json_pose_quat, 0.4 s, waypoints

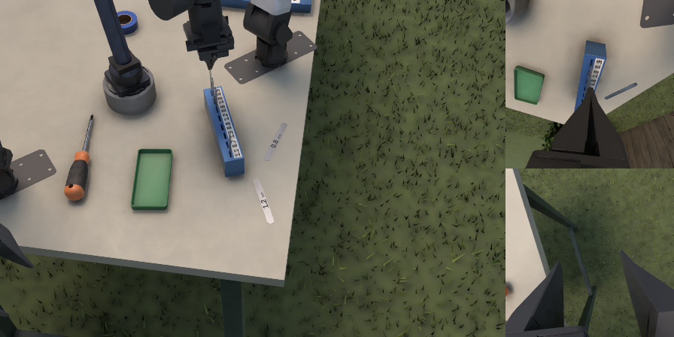R 346 -349 115, 36 35 -87, 65 -76 -4, 75. L 115 120 121, 26 -8 -96, 34 94 1, 0. Camera 898 -306 970, -50 34 -80, 55 83 0
{"right": {"position": [0.346, -0.349, 0.115], "rotation": [0.109, -0.908, -0.329, -0.235], "gripper": 0.075}, "left": {"position": [0.115, 0.120, 0.121], "rotation": [0.137, 0.171, 0.976, -0.018], "gripper": 0.000}}

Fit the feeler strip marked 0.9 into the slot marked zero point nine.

{"left": {"position": [0.115, 0.120, 0.101], "rotation": [0.137, 0.171, 0.975, -0.018]}}
